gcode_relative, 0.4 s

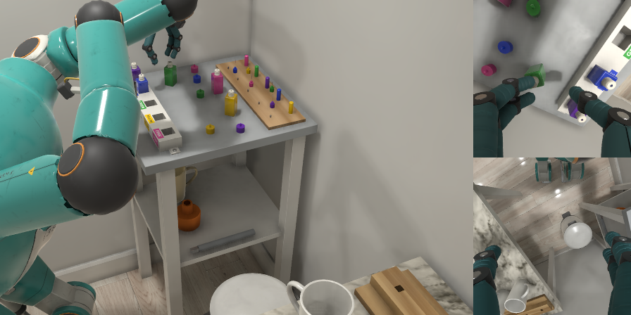R 299 -55 241, 0 0 -100, 0 100 0, 126, tips 0 -75 146, 12 74 147, -12 74 147. L 307 568 105, 0 -1 -100, -64 -77 1, 42, tips 0 30 145, 12 -29 147, -12 -29 147. Base. Camera 504 -875 847, 1 80 -60, 100 0 2

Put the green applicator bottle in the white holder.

T2 G91 G1 X14.9 Y19.8 Z-12.0 A-0.3 B0.2 C14.4 S42.5
